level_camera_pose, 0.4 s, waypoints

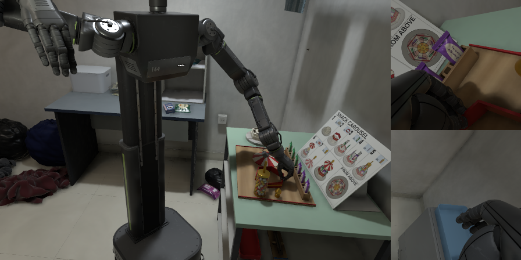R -250 120 492, 0 100 0, 66 0 -76, 81, tips 13 -10 103, 18 89 104, 3 90 105, -11 90 102, -24 88 86. L 419 683 906, 0 100 0, -91 0 42, 0, tips 13 -36 104, 19 -45 105, 4 -45 104, -8 -35 48, -18 -35 43. Base. Camera 720, 2 45 89, 100 -5 0
R437530373500600500566500424081t500500500i500500500m500500500r500500500l500500500 L605671476500600500409500542000t500500500i500500500m500500500r500500500l500500500 B500500500

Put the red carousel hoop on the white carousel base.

R437530373500600500565500424081 L605660478500600500412501547000t505468480i497517492m500516491r500499499
